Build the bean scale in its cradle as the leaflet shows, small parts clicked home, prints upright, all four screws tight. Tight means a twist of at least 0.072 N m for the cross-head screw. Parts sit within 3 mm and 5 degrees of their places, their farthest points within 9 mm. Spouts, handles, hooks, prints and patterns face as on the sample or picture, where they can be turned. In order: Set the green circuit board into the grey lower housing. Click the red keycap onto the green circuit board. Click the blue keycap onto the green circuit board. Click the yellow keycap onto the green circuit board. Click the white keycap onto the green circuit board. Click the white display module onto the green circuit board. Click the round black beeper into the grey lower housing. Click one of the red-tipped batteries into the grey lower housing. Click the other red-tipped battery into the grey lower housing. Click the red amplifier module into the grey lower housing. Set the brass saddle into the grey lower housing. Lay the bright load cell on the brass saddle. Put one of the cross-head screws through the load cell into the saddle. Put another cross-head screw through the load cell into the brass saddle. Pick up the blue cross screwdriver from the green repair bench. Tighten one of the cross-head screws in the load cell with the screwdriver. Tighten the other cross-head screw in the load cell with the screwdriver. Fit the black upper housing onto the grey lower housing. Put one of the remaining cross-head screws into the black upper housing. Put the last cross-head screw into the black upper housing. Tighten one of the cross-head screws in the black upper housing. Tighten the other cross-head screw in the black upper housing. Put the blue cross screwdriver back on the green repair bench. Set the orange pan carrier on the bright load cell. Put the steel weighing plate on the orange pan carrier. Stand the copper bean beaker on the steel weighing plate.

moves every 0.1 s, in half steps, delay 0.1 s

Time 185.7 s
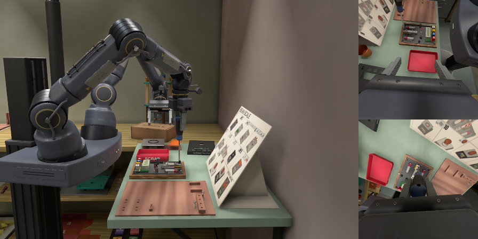C510 R500561540499600499545500411033e459476480 L477568594502571429400500497090e441460611

R499504498501618497500
R500504500502618499500
R499504498499616498500e485486522
R497504499499616498500
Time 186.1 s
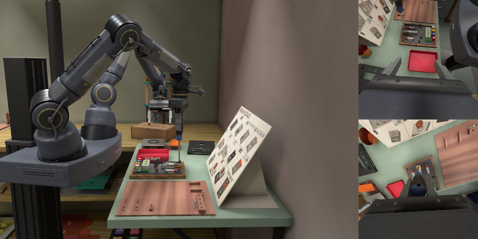C510 R500562540499600500476500403033e455472484 L477568594502571429400500497090e441460611

R499504498501618497500
R499504498501618497500
R499504498499616498500
R499504498499616498500
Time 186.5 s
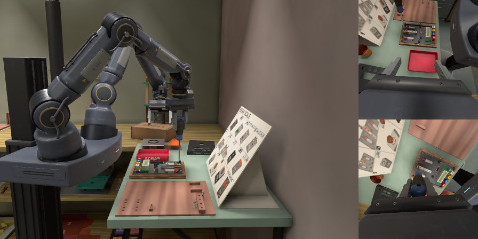C510 R500562540499600500408500460033e451468489 L477568594502571429400500497090e442460611

R499504498499618498500
R497504499499610498500
R497496499499572498500
R497488499499524498500e495498498
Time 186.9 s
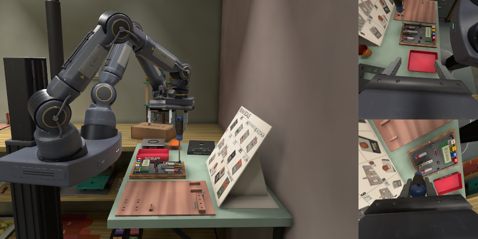C510 R501562540500600500407500537033e447466496 L477568594502571429400500497090e441460611

R498488496502464499500e506502480
R498492496500418500500e517506473
R497496497500394500500
R497498499500388500500
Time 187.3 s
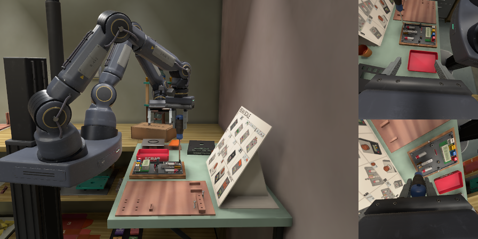C510 R501560540500600500403500523033e447466494 L477568594502571429400500497090e441460611

R497498499500392500500
R497498499500392500500
R497498499501388502500
R499500498501388502500
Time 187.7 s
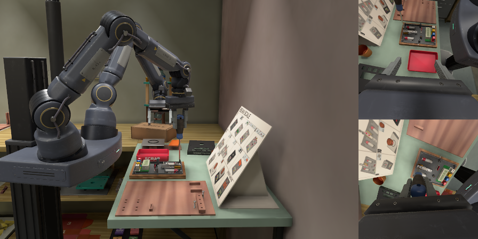C510 R501560540500600500410500456033e451468488 L477568594502571429400500497090e441460611

R499500498500390500500
R497498497500388500500e523518473
R497498497500390500500
R499498498500390500500
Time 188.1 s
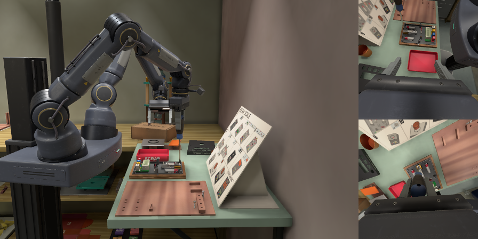C510 R501560540499600500468500405033e455472483 L477568594502571429400500497090e441460611

R497498499500388500500
R497498499500390500500
R497500497500390500500
R497500499500398500500e520524480
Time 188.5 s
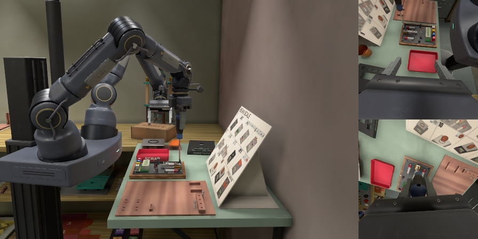C510 R501560540499600499553500415033e459475479 L477568594502571429400500497090e441460611

R497502499500432500500
R497506499
R497508499
R497508499
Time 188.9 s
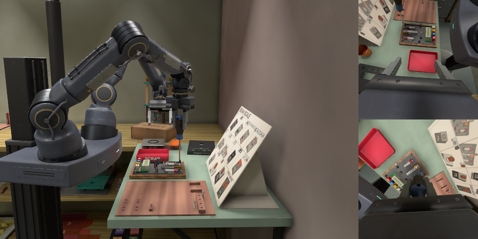C510 R501561540500600499587500451033e462479476 L477568594502571429400500497090e441460611

R499504498502500499500
R497504499
hold
hold
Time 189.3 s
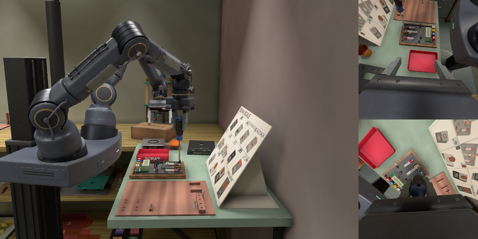C510 R501562540499600499587500451033e462479476 L477568594502571429400500497090e441460611

R499504498502532499500
R499504498502564499500
R498504501500580500500
R498504501499584498500
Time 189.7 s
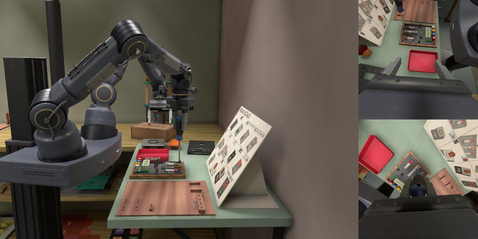C510 R501562540499600500575500434033e461478477 L477568594502571429400500497090e441460611

R497504499501584497500
R497504499501584497500
R499504498502582499500e490490511
R499504498502580499500
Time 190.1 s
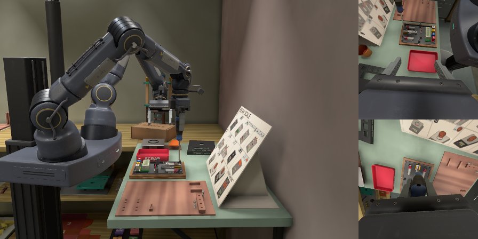C510 R500562540499600499527500404033e458474481 L477568594502571429400500497090e441460611

R497498499500478500500
hold
hold
hold
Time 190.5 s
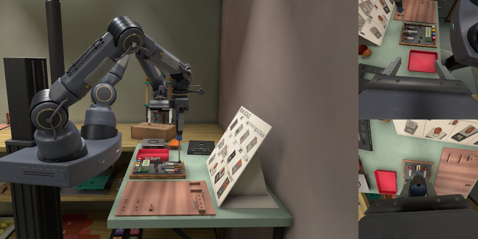C510 R500562540499600499523499403033e458474481 L477568594502571429400500497090e441460611

hold
R497502499502516499500
R499504498504528498500
R499504498504522498500
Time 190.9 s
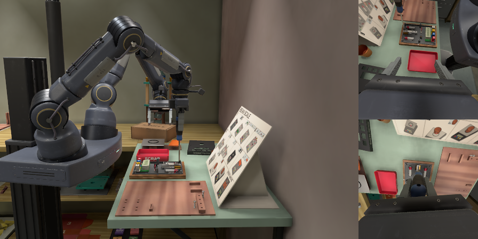C510 R500562540499600500517500401033e458474481 L477568594502571429400500497090e441460611

hold
hold
R498504501501506497500
R498504501501510497500
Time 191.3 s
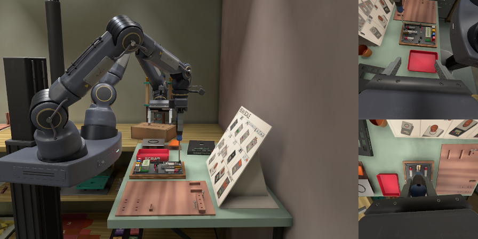C510 R500562540499600500510500401033e457473482 L477568594502571429400500497090e441460611

hold
R500504500502504499500
hold
hold
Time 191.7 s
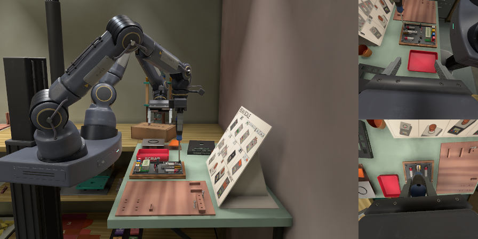C510 R500562540499600499507499400033e457473482 L477568594502571429400500497090e441460611

R499504498504492498500
R499502498504484498500
R499492498502486499500
R498482501
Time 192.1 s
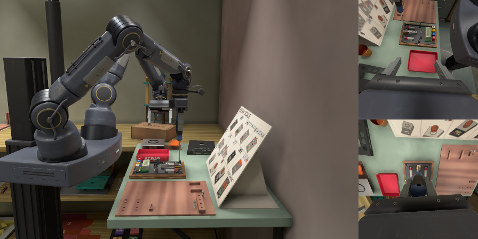C510 R500562540499600500513500401033e457473482 L477568594502571429400500497090e441460611

R497482499501490497500
R495490498501478497500
R497496497500454500500
R497496497500434500500
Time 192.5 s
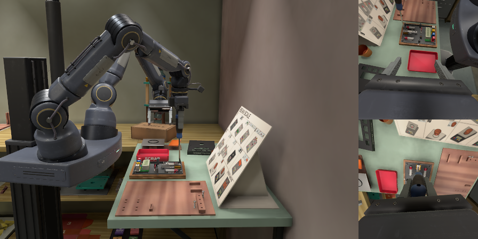C510 R500559540500600500521500402033e456473481 L477568594502571429400500497090e441460611

R495498498500412500500
R492498497500400500500
R495498498500390500500
R495498498499388498500e520524476
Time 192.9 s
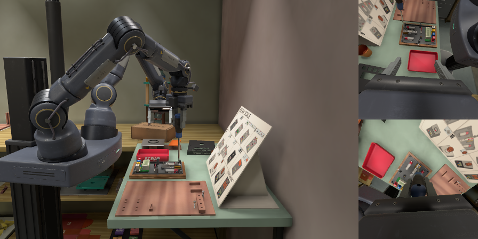C510 R500559540500600500578500437033e459475478 L477568594502571429400500497090e441460611

R495498498499388498500
R495498498500388500500
R494498496500386500500
R495498498500388500500
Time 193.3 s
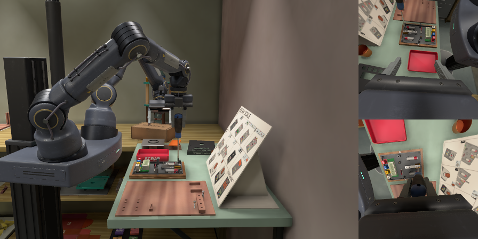C510 R499559540500600500599500512033e462480473 L477568594502571429400500497090e441460611

R493498499499390498500
R495498498502388499500e519528483
R495498498502388499500
R495498498500388500500
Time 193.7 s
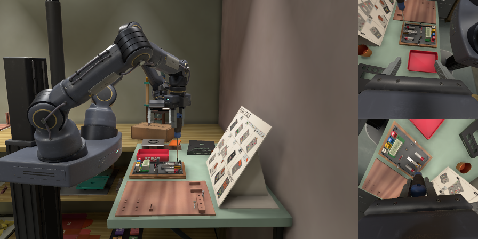C510 R498559540500600500569500572033e465484470 L477568594502571429400500497090e441460611

R493498499499388498500
R494498501499388498500e515528489
R493498499499388498500
R495498498499390498500
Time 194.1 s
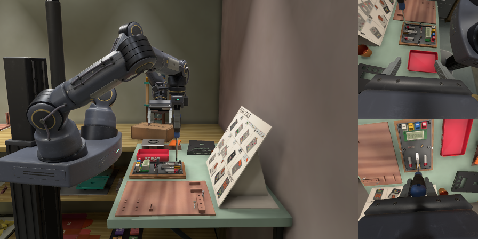C510 R498559540501600500487500599033e468489467 L477568594502571429400500497090e441460611

R493498499500404500500
R496498500500420500500
R495500498500442500500e509518496
R496498500500464500500
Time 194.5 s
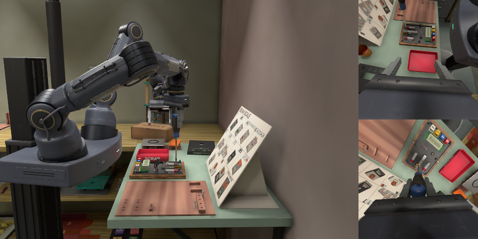C510 R497559540501600500430500571033e470493466 L477568594502571429400500497090e441460611

R497498499500484500500
hold
hold
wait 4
R497504497
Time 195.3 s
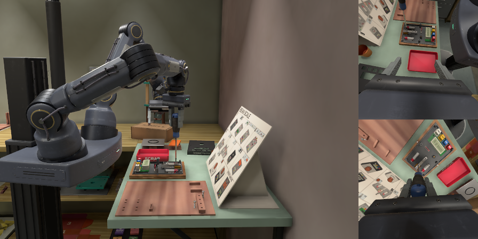C510 R497559540500600500422500563033e471494466 L477568594502571429400500497090e441460611

R497508497
R497510497
R499508498
R499508498
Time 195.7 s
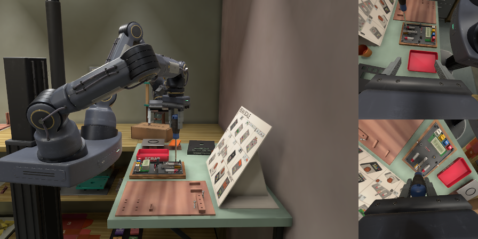C510 R497560540500600500422500563033e471495465 L477568594502571429400500497090e441460611

R499506498500506500500
R497506499500546500500
R497506499500588500500e493486505
R497506499502614499500
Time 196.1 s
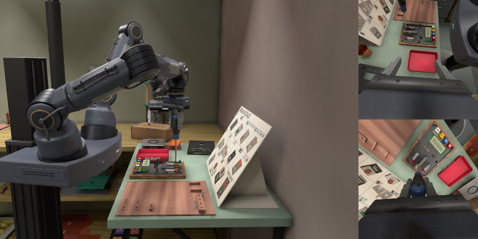C510 R497561540500600500430500572033e471494466 L477568594502571429400500497090e441460611

R499506498502618499500
R499506498502622499500
R499506498500620500500e490478511
R497506499500620500500
